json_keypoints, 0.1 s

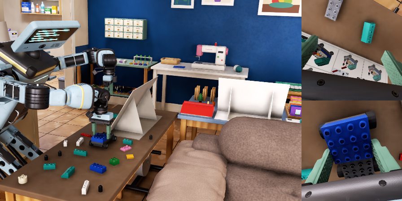R 576 -208 50, 1 1 -100, -97 22 -1, 65. L 529 151 166, 0 0 -100, 0 100 0, 110. Base. Camera 946 -1623 655, -9 96 -28, 99 10 4
{"right": {"points": [574.1, -208.5, 169.6, 616.9, -217.1, 50.1, 534.4, -198.3, 49.1]}, "left": {"points": [529.0, 151.2, 286.3, 528.8, 216.1, 166.2, 529.1, 86.1, 166.3]}, "base": [0.0, 0.0, 0.000]}

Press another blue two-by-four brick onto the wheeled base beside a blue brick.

{"right": {"points": [573.8, -208.3, 170.7, 623.0, -218.3, 51.3, 528.2, -196.7, 50.1]}, "left": {"points": [528.8, 151.1, 286.9, 528.7, 216.1, 166.9, 529.0, 86.1, 166.9]}}
